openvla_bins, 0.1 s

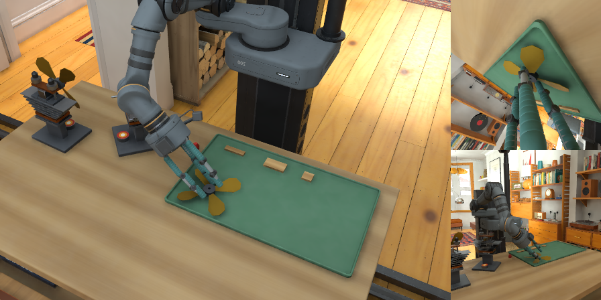R -40 90 1189, 61 75 25, -65 30 70, 46. Base. Camera 899, 3 -74 -67

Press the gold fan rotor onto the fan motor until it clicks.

128 128 128 128 128 128 93 128 128 128
